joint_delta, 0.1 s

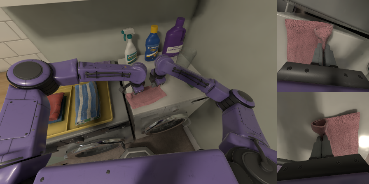R joints 68 43 112 105 -75 -110 -17, 531 -146 46, 20 8 -98, -92 -33 -22, 6. L joints 106 11 70 95 -62 -89 38, 487 -19 46, 21 7 -98, 92 33 22, 10. Torso joints 706. Base. Head -5 55. Camera 122 -7 561, 57 -5 -82, -9 -100 0

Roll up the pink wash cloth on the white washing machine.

R444572526610387592490501 L538470468565429507604495 B500500500
